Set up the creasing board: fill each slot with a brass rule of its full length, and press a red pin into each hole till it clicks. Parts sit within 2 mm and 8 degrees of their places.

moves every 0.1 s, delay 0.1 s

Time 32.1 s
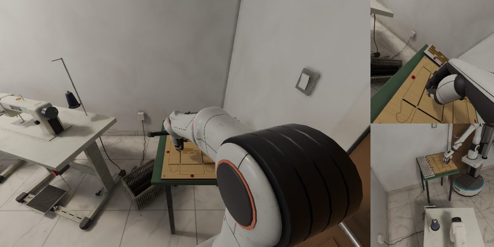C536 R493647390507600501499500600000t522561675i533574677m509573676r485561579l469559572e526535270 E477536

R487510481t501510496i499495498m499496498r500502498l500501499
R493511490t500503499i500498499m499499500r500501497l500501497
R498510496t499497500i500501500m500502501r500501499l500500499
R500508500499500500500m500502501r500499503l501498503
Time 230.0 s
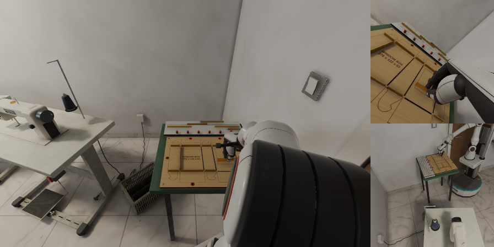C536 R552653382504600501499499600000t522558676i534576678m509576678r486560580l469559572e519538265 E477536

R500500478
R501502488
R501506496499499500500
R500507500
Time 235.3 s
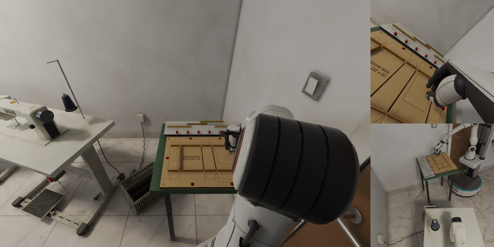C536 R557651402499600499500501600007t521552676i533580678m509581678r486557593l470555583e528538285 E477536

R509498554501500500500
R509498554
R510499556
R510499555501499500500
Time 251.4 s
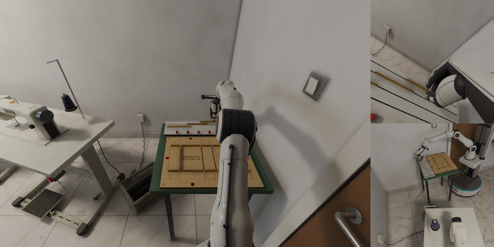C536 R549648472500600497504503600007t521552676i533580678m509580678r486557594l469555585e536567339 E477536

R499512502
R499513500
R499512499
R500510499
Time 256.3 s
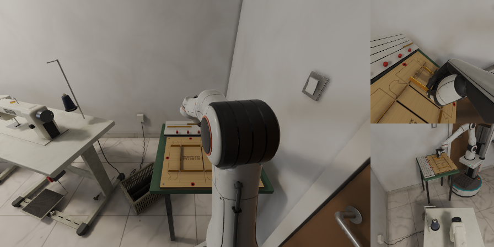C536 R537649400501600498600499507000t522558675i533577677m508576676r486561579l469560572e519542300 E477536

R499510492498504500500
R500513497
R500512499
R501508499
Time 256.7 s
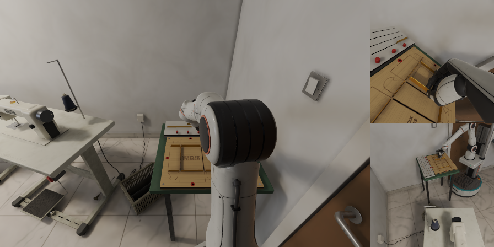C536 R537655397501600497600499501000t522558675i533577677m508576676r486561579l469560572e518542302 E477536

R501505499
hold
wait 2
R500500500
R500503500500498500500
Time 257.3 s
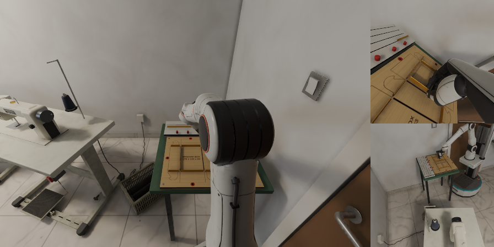C536 R537656397501600496600499502000t522558675i533577677m508576676r486561579l469560572e518543303 E477536

R501505499499497501500
R501504499499497501500
R501502499
R500501499
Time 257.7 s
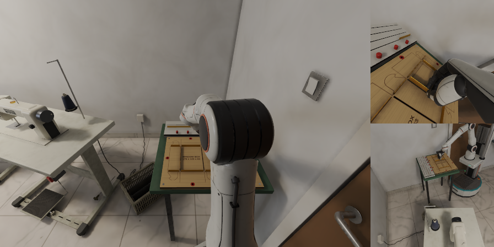C536 R537658397500600495600500505000t522558675i533577677m508576676r486561579l469560572e518543303 E477536

R499501500
hold
R499500500
R499500500
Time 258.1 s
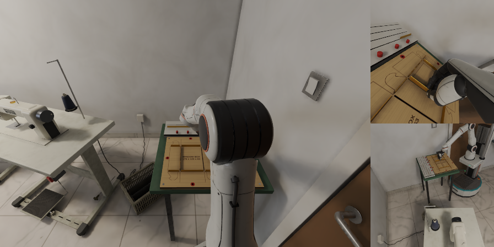C536 R537659397500600495600500505000t522558675i533577677m508576676r486561579l469560572e518543303 E477536

R500502500502500500500
R501503500503500500500
R501503498502500500500t500513495m500494497r500501500
R501503498502500500500
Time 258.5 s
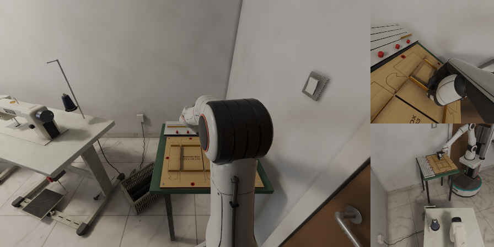C536 R537660397500600498600500505000t522558675i533577677m508576676r486561579l469560572e518543303 E477536

R500504499
R500504499
hold
R500499499
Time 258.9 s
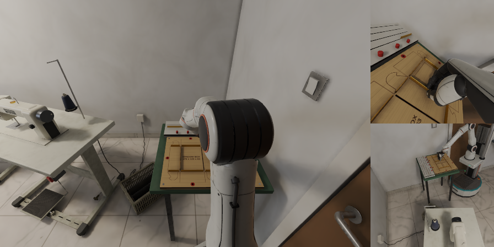C536 R537662397500600499600500505000t521558675i533577677m509576676r486561580l469560572e518543303 E477536

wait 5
Rt500511497i499496499m500495498
Rt500504499i500498500m500498500
Rt500499500i500501500m500501500
hold
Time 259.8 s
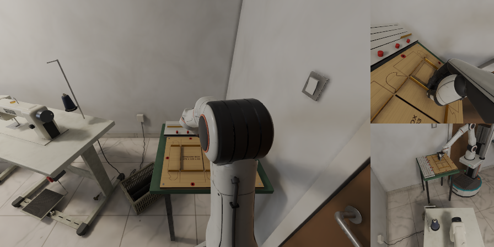C536 R537661397500600499600500505000t522558675i533577678m509576677r486561580l469560572e518543303 E477536

Rt500498499i500502499m500502499
Ri500502500m500502500
Rt500498500i500502500m500502500
Rm500503500r500499502l500499502
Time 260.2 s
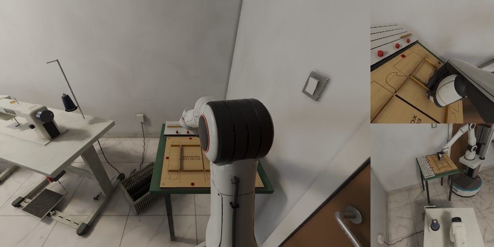C536 R537662397500600499600500505002t522555674i533579677m509578676r486561580l469560572e518543303 E477536

Rt500497502i500502501m500503501r500500504l500500504
R501497499t500497501m500503501r500499506l501497507
R501495499t500496501i501502501m500502501r500499505l501499504
R500492499r500500504l500499502
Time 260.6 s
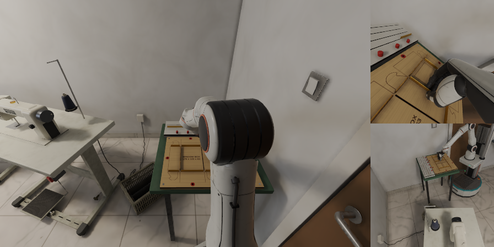C536 R537661397500600499600500505008t521553676i533582678m509582677r486560584l469559577e518543303 E477536

R500490499i500501500r500500503l501498504
R500492499i500501500m500501501r500500503
Rr500500503l501498504
R500499500r500500503l500500503
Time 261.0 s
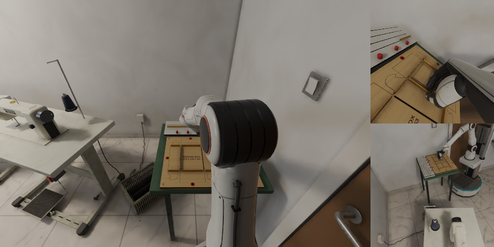C536 R537658396500600499600500505011t521550676i533583678m509583678r486560589l469556582e518542301 E477536

Rt500499501r500499502
R500499500t500501501i500498500m500497500r500497503l501500501
R498493502500498500500t500501500i500499500m500498499l501500500
R496487506500496500500t501508498i499495499m500495498r500499499l501500498
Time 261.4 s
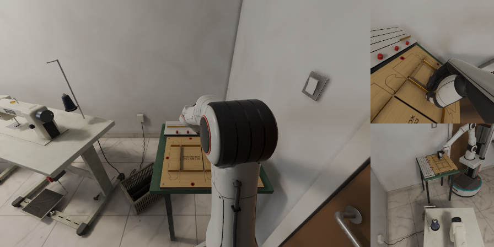C536 R537658397500600499600500506011t521550677i534582678m509582678r486558593l470555585e518542301 E477536

R491483512500492500500t500502500i500499500m500499500r500500501l501500500
R486484518500488500500r500500501l500500501
R483489523500484500500l500500501
R481497524500482500500
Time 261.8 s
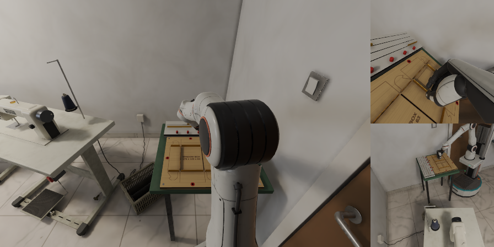C536 R533652402500600499598500517006t522553677i533580678m509580678r486557594l470555584e518542300 E477536

R480500525500482501500
R481499526501483501500
R481499526501483501500
R480499526501482501500
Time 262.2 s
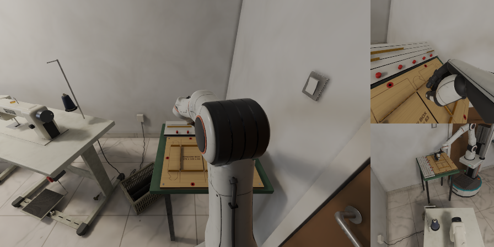C536 R524651413501600498590500543007t521552677i534581678m509580678r486557594l470555585e516543303 E477536

R481499526501482501500
R481499525501482501500
R481499526501482501500
R481499525501482501500
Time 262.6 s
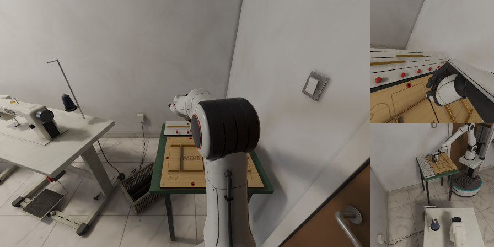C536 R514651426500600497573501569007t521552677i534581678m509580678r486557594l470555585e515545309 E477536

R481499525502482502500
R481499526502482502500
R481499526501483501500
R481499526501482501500
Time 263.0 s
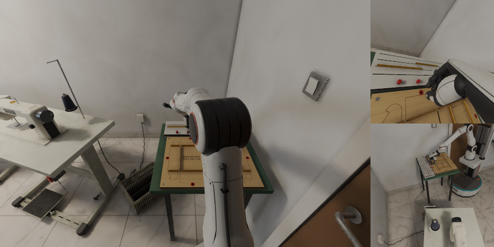C536 R507651436500600498554502584007t521552677i534581678m509580678r486557594l470555585e514547313 E477536

R481499526501482502500
R481498526501483502500
R481498526501483501500
R481499526501482501500
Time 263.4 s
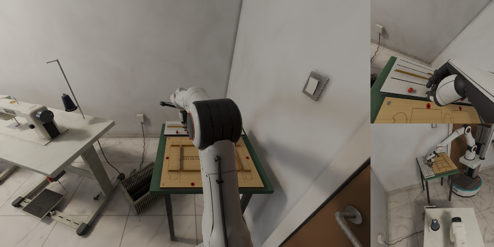C536 R498651448500600497530503595007t521552677i534581678m509580678r486557594l470555585e513552320 E477536

R483499524501483502500
R485499522502485502500
R489502516502489502500
R493507509501494501500
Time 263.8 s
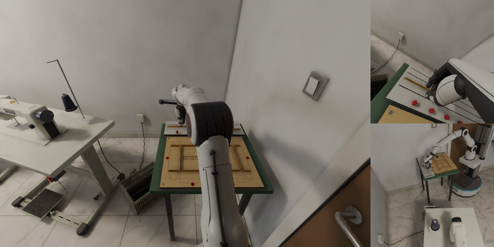C536 R490651459500600497505503600007t521552677i534581678m509580678r486557594l470555585e512558329 E477536

R498511503501498501500
R499513500
R501513499
R500511500
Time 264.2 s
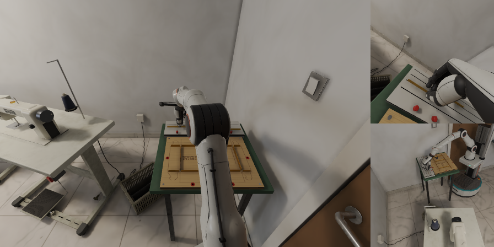C536 R488656461499600497499503600007t521552677i534581678m509580678r486557594l470555585e512561332 E477536

R500508499
R500505499
hold
hold
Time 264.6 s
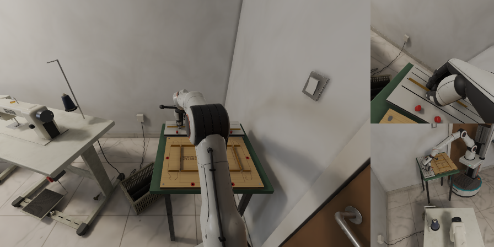C536 R487659462499600498499502600007t521552677i534581678m509580678r486557594l470555585e512561333 E477536

Rt500506500i500495500m500495500
hold
R501504499t500507500i500495500m500495500
R501504499t501506498i500498499m500498499
Rt501513495i499496498m499496497r500501497l500500498
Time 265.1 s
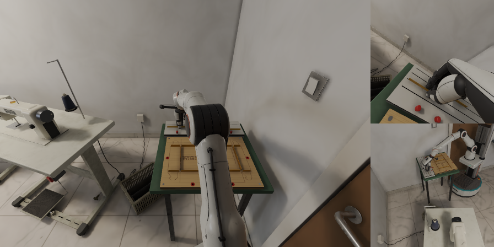C536 R487659462499600498499502600000t521555678i534576678m509576678r486557594l470555585e512561333 E477536

Rt502519493i498493497m499493496r500500496l501500496
Rt502520493i498492497m499492496r500500496l501501496
Rr500500496l501501496
Rr500500496l501501496
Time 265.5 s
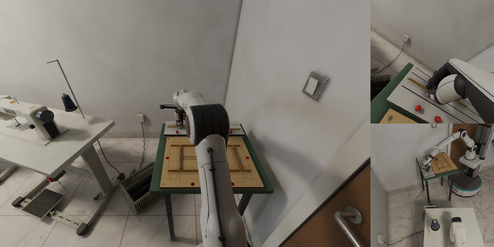C536 R487659462499600498499502600000t521557677i533575677m509576677r486557590l470556581e512561333 E477536

Rr500500496
Rr500501496l500501497
Rr499501496l500501497
R501502499
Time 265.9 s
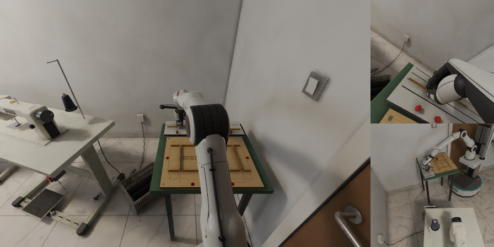C536 R487659462499600498499502600000t521557677i533575677m509576677r486558584l470557576e512561333 E477536

R501499499r499501497l500501497
R501494499
R500487499
R500479499r500502498l500501499
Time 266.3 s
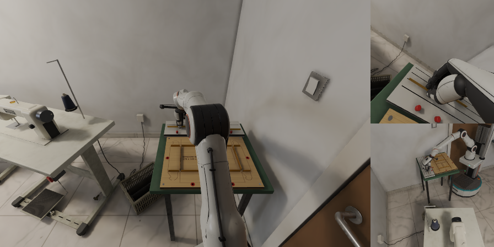C536 R488658461499600497499503600000t521557677i533575678m509576677r486559581l469559573e512561332 E477536

R501477498
R503482495500502500500
R505489490500507500500
R508495483500511500500
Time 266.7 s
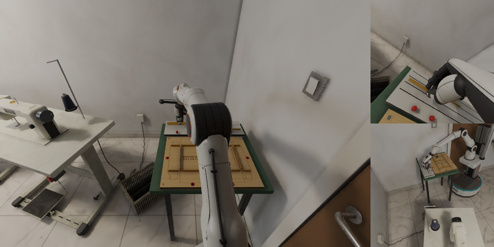C536 R488650461499600498501502600000t521557677i533575678m509576677r486560580l469560572e512559330 E477536

R510498478500514499500
R512499475499517499500
R513499473499518499500
R514500473499518499500
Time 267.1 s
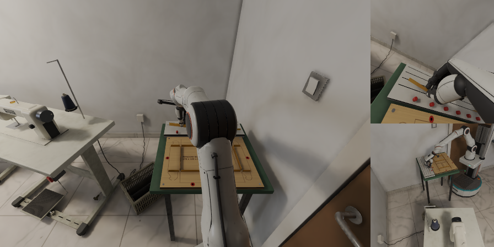C536 R492649452499600498522502598000t521557677i533575678m509576677r486560580l469560572e512553322 E477536

R514500472499519499500
R514499472499519498500
R514499472499518498500
R513500473499518499500
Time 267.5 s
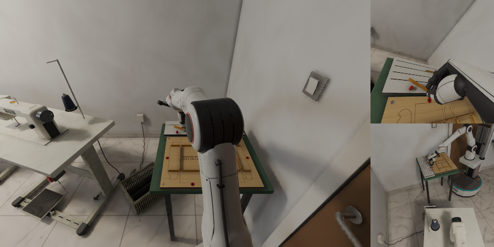C536 R499649440499600499548502588000t521557677i533575678m509576677r486560580l469560572e512549315 E477536

R514500473498518499500
R514500473498518499500
R514500473498519499500
R513500473499518498500
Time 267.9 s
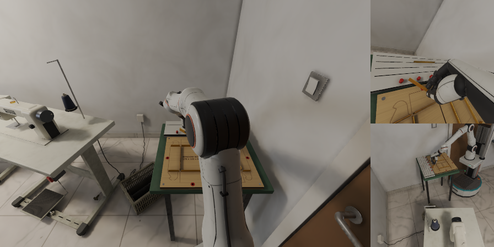C536 R505649427499600499573502568000t521558677i533575678m509576677r486560580l469560572e513545309 E477536

R513500473499518498500
R513499473498518499500
R514499473498518500500
R514500472498519499500
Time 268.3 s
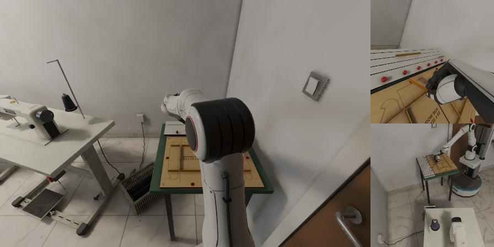C536 R510649418500600499587501549000t521558677i533575678m509576677r486560580l469560572e513544306 E477536

R514500472499519499500
R514500473499518499500
R514502473498518499500
R512504476498516499500
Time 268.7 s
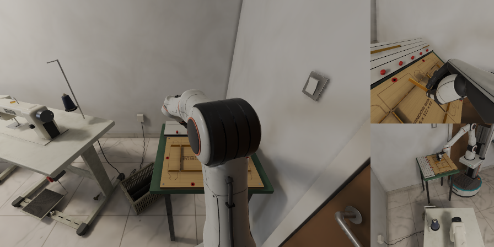C536 R517649404500600498598500520000t521558677i533575678m509576677r486560580l469560572e514543303 E477536

R510507480499513499500
R507509486499509500500t501518494i498492497r500501499
R504511492499506500500
R502510497
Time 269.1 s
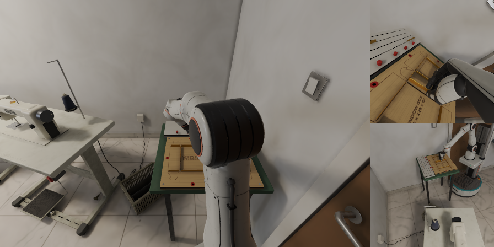C536 R521652397501600498600500503000t521558677i533575678m509576677r486560579l469560572e514543303 E477536

R501507499499500500500
R500505499
R500503499
hold
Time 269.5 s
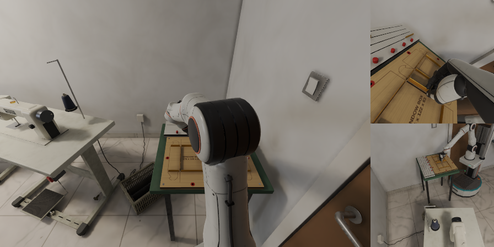C536 R521656397501600497600499501000t521558677i533576678m509576677r486561579l469560572e514544305 E477536

hold
hold
R501501499
R501504499
R501505498
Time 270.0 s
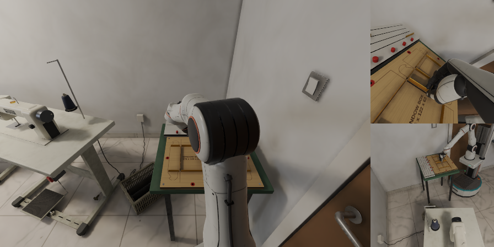C536 R521657397501600497600499501000t521558677i533576678m509576677r486561579l469560572e514544305 E477536

R501504498
R501502499
R500501499
R499500499
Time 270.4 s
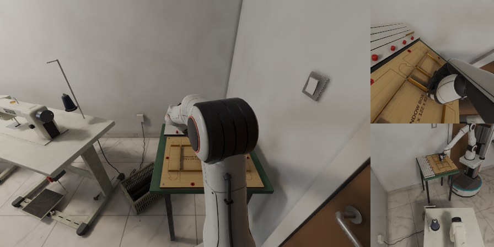C536 R522659396501600497600499501000t521558677i533575678m509576677r486561579l469560572e514544305 E477536

R499500500
R499500501
R500501500501500500500
R501502500502500500500
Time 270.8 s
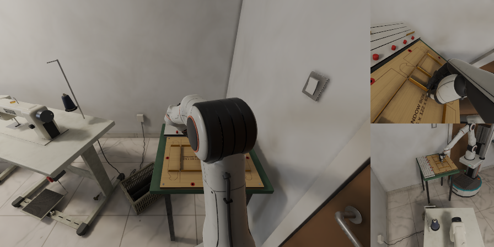C536 R521659397501600497600499501000t521558677i533576678m509576677r486561579l469560572e513544306 E477536

R501503499503500500500
R501503498
R501503498502500500500
R501504498
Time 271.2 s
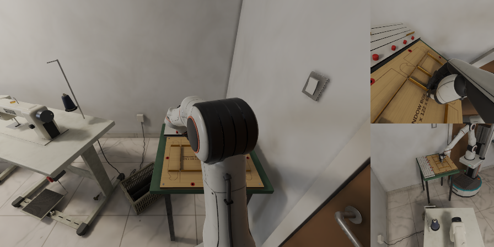C536 R521661397501600501600499501000t521558677i533576678m509576677r486561579l469560572e513544305 E477536

R500504499
R500499499
hold
hold
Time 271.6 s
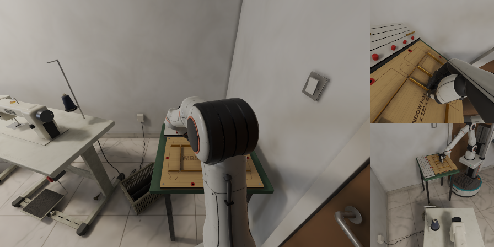C536 R521661396501600501600499501000t521558677i533576678m509576677r486561579l469560572e513544305 E477536

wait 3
Rt501514495i499493497m500493497
Rt500505498i499497499m500497499
Rt500499500i500501500m500501500
Rt500499500
Rt500499500i500502500m500502500
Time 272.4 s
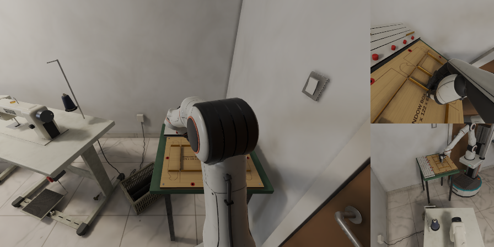C536 R521661396501600501600499501000t521556677i533577678m509577678r486561579l469560572e513544305 E477536

Rt500498500i500502500m500502500
Rt500497500i500503500m500503500
hold
Ri500501500m500501500
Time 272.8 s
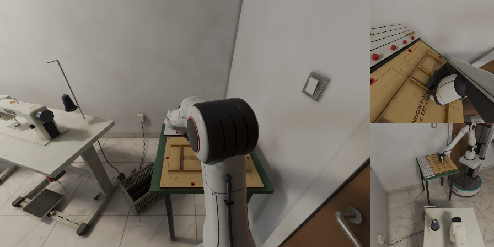C536 R521661396501600501600499501004t520554677i533579678m509580678r486561579l469560572e513544305 E477536

Ri500499500
Ri500499500
R501496500
R501491499
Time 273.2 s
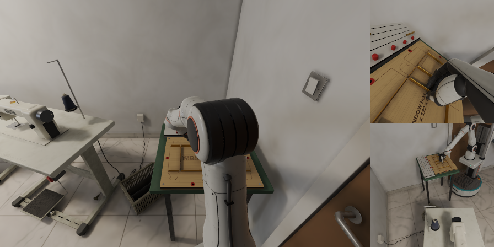C536 R521661396501600501600499501005t521553677i533579678m509580678r486561579l469560572e513544305 E477536

R501484499t500499500i500501500r500498505l501497503
R500480499l500498504
R500481499t501500500r500498510l501497508
R500487500t501500500r500499507l500500505
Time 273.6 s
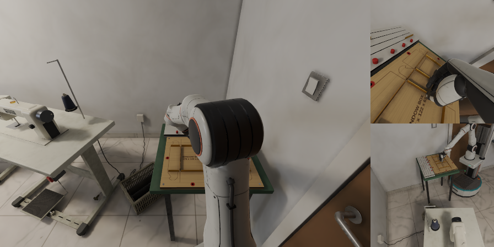C536 R521655396501600501600499501006t520552677i533580678m509580678r486559583l469557575e514543302 E477536

R500494500l501500503
Rr500500503l501500502
R501499499r500500503l501500502
Rl500500502
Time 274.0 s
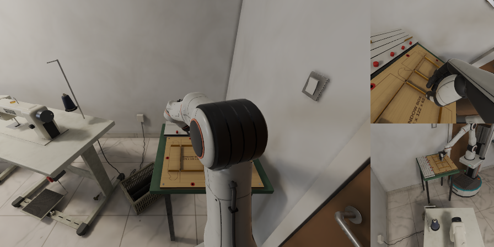C536 R521652396501600501600499501007t521552677i533580678m509580678r486558590l469557580e515542301 E477536

Rr500499502l500500502
hold
Rl501499502
hold
Rt500499500i500503501
Rt499486503i500518505m499494495
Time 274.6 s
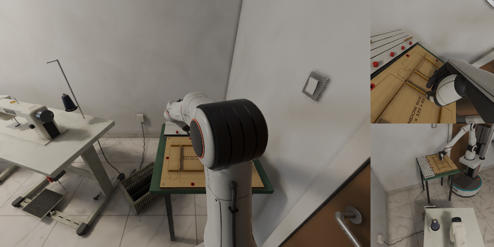C536 R521652396501600501600499501007t521552677i533581678m509580678r486557594l470555584e515542301 E477536

Rt499463504i499542505m498478468
Rt500444500i491555499m499478443
Rt501448495i491547493m501490444
Ri491526493m502504463
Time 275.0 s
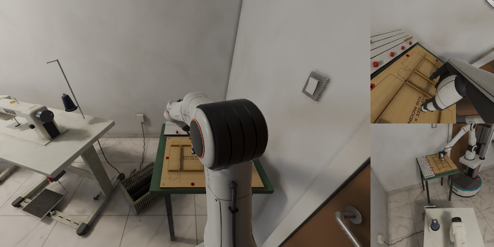C536 R521652396501600501600499501078t521498679i526638680m508557621r486557594l470555584e515542301 E477536

Ri495510496
hold
Ri499506498
hold
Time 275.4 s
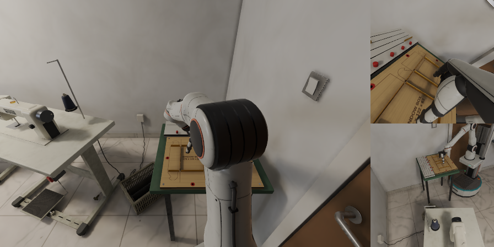C536 R521652396501600501600499501096t521485675i522643678m509562606r486557594l470555584e515542301 E477536

Rt500507502i500501500
R500500504t500513502i500493501
R500499511500499500500t500516501i500488501
R500499524499497500500t500511500i500488500
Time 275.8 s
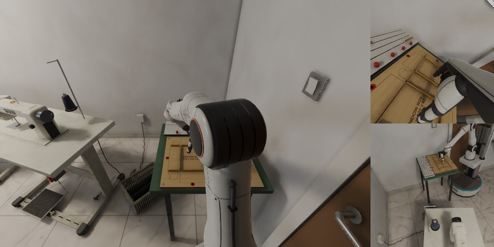C536 R521652399501600501600499502081t521497677i522637679m509562606r486557594l470555584e514543303 E477536

R499499537499496500500t500509499i500490499
R498500547500495500500t500511500i500489500
R499500551501495500500t500512500i500488500
R499502553501495500500t500512500i500487500
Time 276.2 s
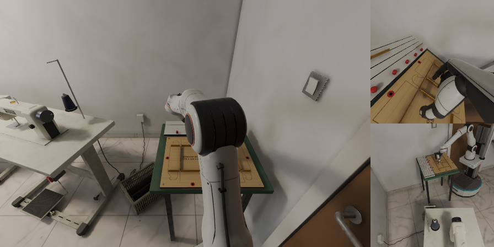C536 R520652418501600499600499508060t521511677i522622678m509562606r486557594l470555584e512550317 E477536

R499505554501494501500t500510499i499488496
R499509549501494501500t500509495i500488487
R499510544501495500500t500509488i502488479
R499509533502496500500t501509483i502490484
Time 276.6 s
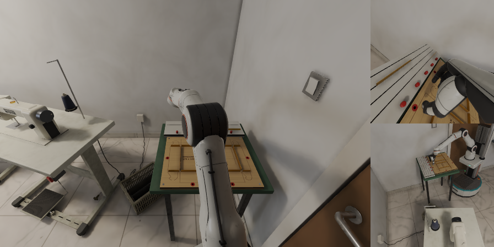C536 R519656440501600497599500516037t522525671i522604664m509562606r486557594l470555584e509563333 E477536

R499507521t500504490i502490492
R500502509t501504490i501490499
Rt502508494i502489500
Rt502511495i501495500
